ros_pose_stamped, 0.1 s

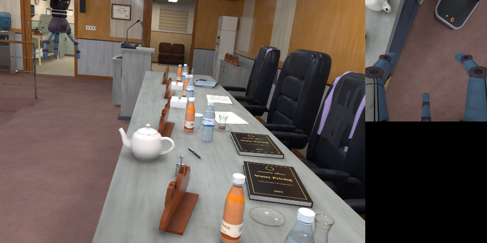R 618 -157 405, 0 0 -100, 2 100 0, 130, tips 0 -73 147, 63 36 147, -63 36 147. Camera -800 -568 547, 96 -9 -27, -7 -99 9
pose: {position: {x: 0.6176, y: -0.1572, z: 0.4047}, orientation: {x: -0.011, y: -1.000, z: 0.000, w: 0.000}}
gripper: {position: 0.1297}
thumb: {thumb_x: 0.0000, thumb_y: -0.0729, thumb_z: 0.1470}
index: {index_x: 0.0631, index_y: 0.0364, index_z: 0.1472}
middle: {middle_x: -0.0631, middle_y: 0.0364, middle_z: 0.1472}

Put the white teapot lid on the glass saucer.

pose: {position: {x: 0.6100, y: -0.1903, z: 0.4047}, orientation: {x: -0.072, y: -0.997, z: 0.002, w: -0.009}}
gripper: {position: 0.1142}
thumb: {thumb_x: 0.0000, thumb_y: -0.0658, thumb_z: 0.1465}
index: {index_x: 0.0544, index_y: 0.0315, index_z: 0.1467}
middle: {middle_x: -0.0544, middle_y: 0.0315, middle_z: 0.1467}
